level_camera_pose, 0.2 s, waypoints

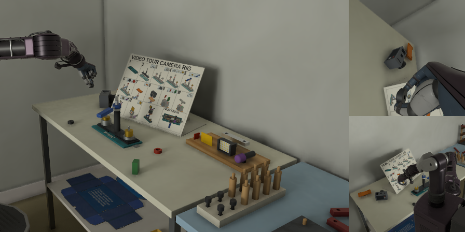R -358 472 1682, 39 92 -4, 12 0 99, 13, tips 13 20 104, 13 54 105, 5 37 53, -9 35 47, -18 35 43. Base. Camera 636, 1 34 94, 100 -3 0
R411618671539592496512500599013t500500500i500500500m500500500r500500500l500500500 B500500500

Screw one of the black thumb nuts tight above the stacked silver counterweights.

R411618671539592495512500599000t501516496i502485495m500500501l501500500 B485541442
